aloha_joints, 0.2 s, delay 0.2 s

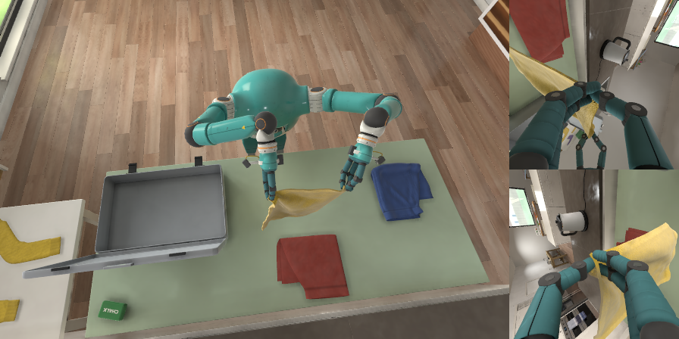R joints 151 55 -66 83 72 -96 -122, 620 -96 477, 80 -1 -60, -60 0 -80, 0, tips 0 -6 142, 12 6 144, -12 8 145. L joints 150 77 -73 87 -80 69 38, 621 159 476, 73 -41 -55, 60 -1 80, 0, tips 0 3 142, 12 1 142, -12 -9 146. Torso joints 341. Base. Camera 876 -189 1269, -41 6 -91, 13 99 0
[2.621, 1.350, -1.274, 1.527, -1.404, 1.207, 0.665, 0.00, 0.000, 0.003, 0.142, 0.012, 0.001, 0.142, -0.012, -0.009, 0.146, 2.635, 0.964, -1.146, 1.453, 1.263, -1.683, -2.136, 0.00, 0.000, -0.006, 0.142, 0.012, 0.006, 0.144, -0.012, 0.008, 0.145, 0.341, 0.000, 0.000, 0.000]

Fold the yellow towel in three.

[2.548, 1.335, -1.287, 1.512, -1.395, 1.179, 0.657, 0.00, 0.000, -0.015, 0.131, 0.012, 0.010, 0.137, -0.012, 0.012, 0.135, 2.562, 0.955, -1.153, 1.440, 1.265, -1.651, -2.139, 0.00, 0.000, 0.014, 0.130, 0.012, -0.008, 0.137, -0.012, -0.009, 0.137, 0.341, 0.000, 0.000, 0.000]
